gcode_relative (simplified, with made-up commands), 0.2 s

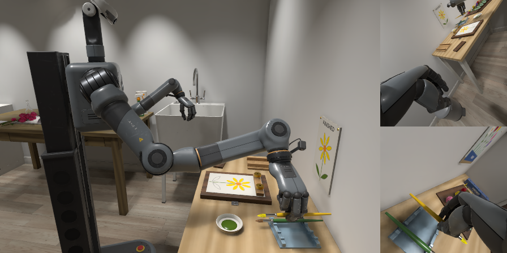R 564 -542 87, 0 1 -100, -15 -99 -1, 6, tips 17 36 124, 25 60 124, 6 58 125, -14 43 57. L 491 362 140, 0 -1 -100, -64 77 -1, 14, tips 16 -31 124, 25 -62 125, 6 -62 125, -14 -62 121. Base. Camera 176 -990 487, 23 93 -28, 97 -24 -2

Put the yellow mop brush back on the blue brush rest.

T1 G91 G1 X-0.1 Y-3.6 Z-4.6 A0.0 B0.0 C0.0 S0.0
T2 G91 G1 X0.0 Y0.0 Z0.0 A0.0 B0.0 C0.0 S13.9
